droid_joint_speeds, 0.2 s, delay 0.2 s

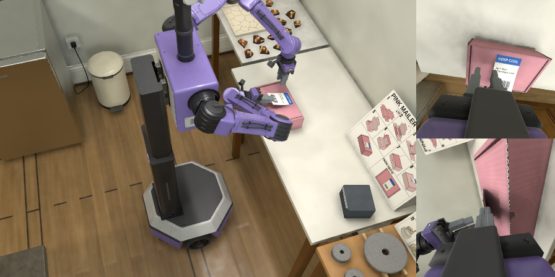R joints 70 14 63 114 -51 127 -19, 443 7 115, 93 -1 -36, -36 0 -93, 0. L joints 114 15 47 86 -37 -70 71, 522 76 153, -6 -2 -100, 1 -100 2, 25. Torso joints 832. Base. Camera -203 -1156 1626, 16 56 -82, 96 -29 -1

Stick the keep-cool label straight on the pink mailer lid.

[0.00, 0.01, 0.00, 0.00, 0.00, 0.00, 0.01, 0.99, -0.23, -0.31, -0.02, -0.30, -0.03, 0.09, 0.03, 0.73, 0.000, 0.000, 0.000, 0.00]
